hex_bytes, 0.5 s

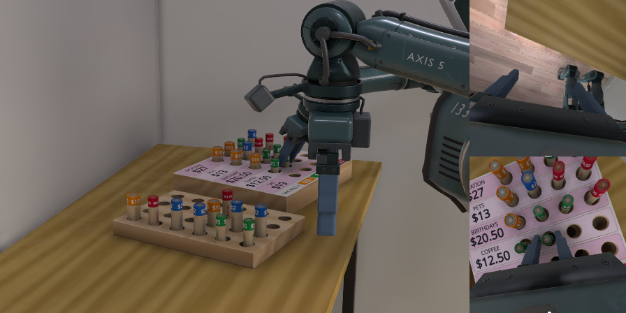R 122 517 1741, -38 87 30, 62 0 79, 29. L 111 318 873, 0 100 0, 13 0 99, 110. Base. Camera 583, 0 28 96, 100 0 0

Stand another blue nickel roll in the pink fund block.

9046AC54382C8077BBBC7800800800800800800000800800800
